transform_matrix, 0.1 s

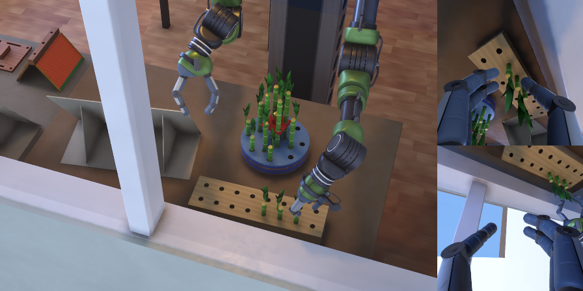R 657 -70 377, 59 28 -75, -52 85 -9, 41, tips 0 -29 146, 12 28 147, -12 28 147. L 705 259 175, -9 -15 -98, 86 -51 0, 33, tips 0 25 146, 12 -25 147, -12 -25 147. Base. Camera 1700 464 1602, -59 -27 -76, -39 92 -2
right matrix: -0.614 -0.520 0.593 0.657 -0.448 0.849 0.280 -0.070 -0.649 -0.094 -0.755 0.377; gripper: 0.041; thumb: 0.000 -0.029 0.146; index: 0.012 0.028 0.147; middle: -0.012 0.028 0.147
left matrix: 0.499 0.862 -0.092 0.705 0.848 -0.508 -0.150 0.259 -0.176 -0.003 -0.984 0.175; gripper: 0.033; thumb: 0.000 0.025 0.146; index: 0.012 -0.025 0.147; middle: -0.012 -0.025 0.147
base: 0.000 0.000 0.000

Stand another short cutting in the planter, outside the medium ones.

right matrix: -0.614 -0.520 0.593 0.657 -0.449 0.849 0.280 -0.070 -0.649 -0.094 -0.755 0.377; thumb: 0.000 -0.030 0.146; index: 0.012 0.029 0.146
left matrix: 0.500 0.862 -0.088 0.697 0.849 -0.507 -0.149 0.246 -0.173 0.000 -0.985 0.138; gripper: 0.026; thumb: 0.000 0.021 0.146; index: 0.012 -0.020 0.147; middle: -0.012 -0.021 0.147
